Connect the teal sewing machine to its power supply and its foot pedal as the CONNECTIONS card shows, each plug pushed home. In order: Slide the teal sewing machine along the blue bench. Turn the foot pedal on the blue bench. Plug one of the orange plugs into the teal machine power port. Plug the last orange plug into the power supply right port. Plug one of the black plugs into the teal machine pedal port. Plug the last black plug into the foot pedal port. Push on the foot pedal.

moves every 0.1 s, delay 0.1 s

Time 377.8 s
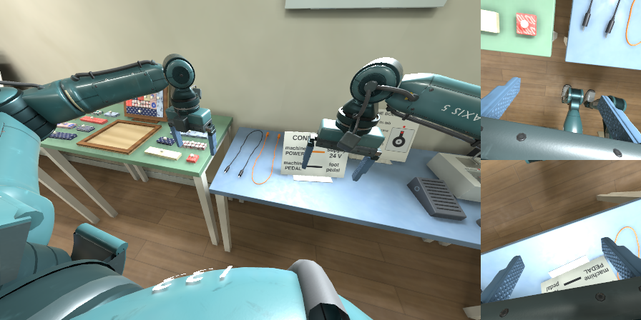C541 R557574322500600501406499535110e609531269 L465578349500600500594500466110e400533313 E521542

hold
E491499
E468497
E435494
E401491
E375488
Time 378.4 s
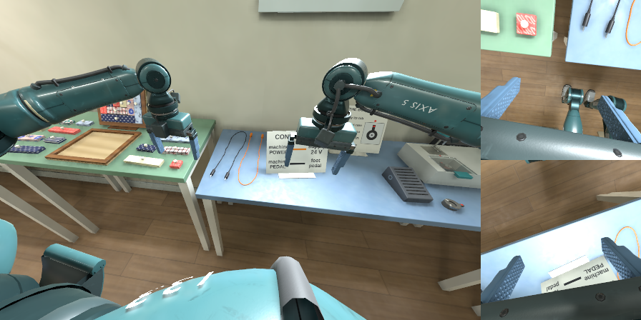C540 R541574329500600501402499520110e602531285 L446578341500600500598500481110e388534296 E512541

E360487
E360487
E373488
E400490
E436494
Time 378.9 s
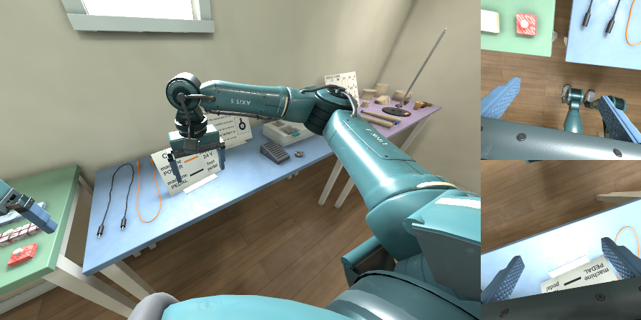C537 R466576331499600500412499452110e541533336 L386580279500600500587500549110e371535207 E471537

hold
hold
hold
hold
hold
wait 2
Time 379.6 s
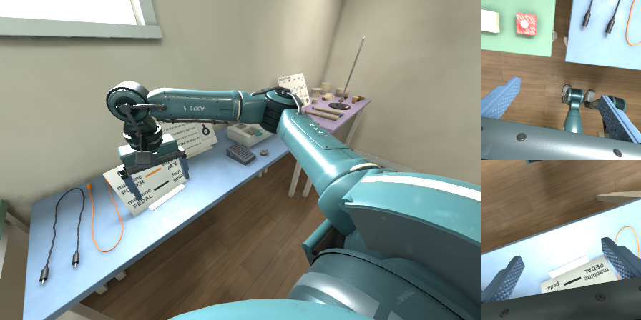C536 R450576324499600500421499438110e522533341 L379580259500600500578500563110e376535185 E462536

R500497500e500497500 L500497500e500497500
R500491500e500491500 L500491500e500491500
R500483500e500483500 L500483500e500483500
R500477500e500478500 L500477500e500478500
R500472500e500475500 L500472500e500476501
R500473500e500475500 L500473500e500476501
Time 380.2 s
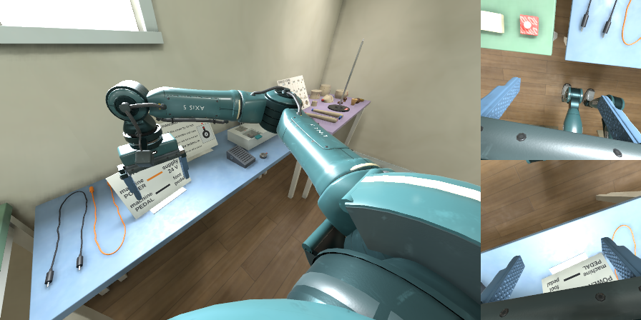C536 R450576324499600500421499438110e522533341 L379579259500600500578500563110e376535186 E462536

R500475500e500476500 L500476500e500476500
R500478500e500477500 L500478500e500477500
R500478500e500477500 L500477500e500477500
R500478500e500477500 L500477500e500477500
R500478500e500478500 L500478500e500477500
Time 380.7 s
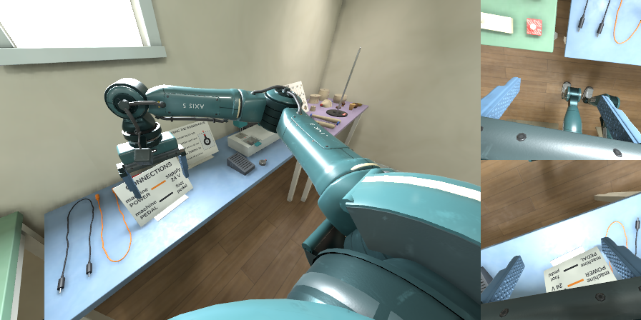C536 R450575324499600500421499438110e522532341 L379579259500600500578500563110e376535186 E462536

R500481500e500480500 L500482500e500479500
R500488500e500485500 L500488500e500484499
hold
hold
hold
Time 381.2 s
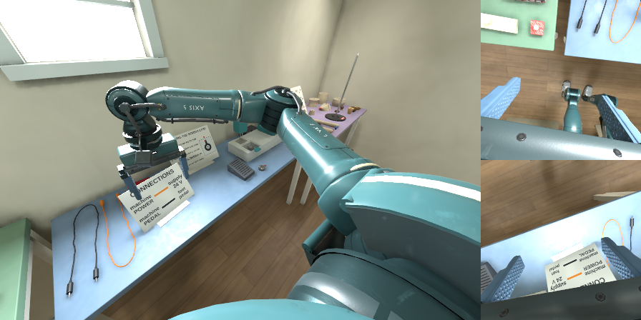C536 R450576324499600500421500438110e522533341 L379580260500600500578500563110e376535186 E462536

hold
hold
hold
B501499500
B501497500
B502495501
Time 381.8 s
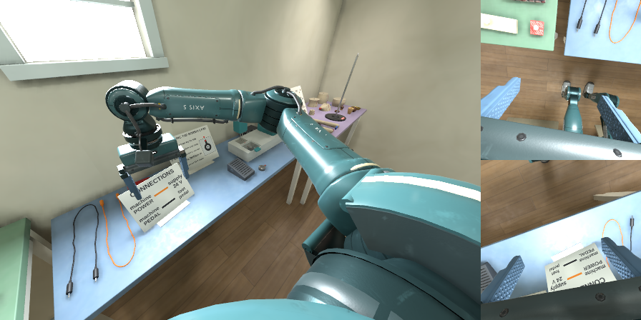C536 R450576324499600500421500438110e522533341 L379579260500600500578500563110e376535185 E462536

B503492501
B505490501
B505489501
B506487501
B507485501
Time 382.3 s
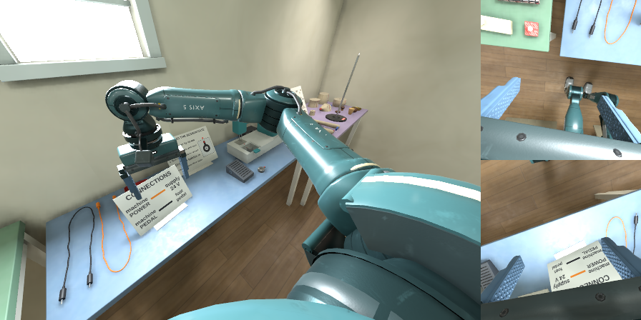C536 R450576324499600500421499438110e522533340 L379579259500600500578500563110e376535185 E462536

B508483501
B508481502
B509479502
B510478502
B511476502
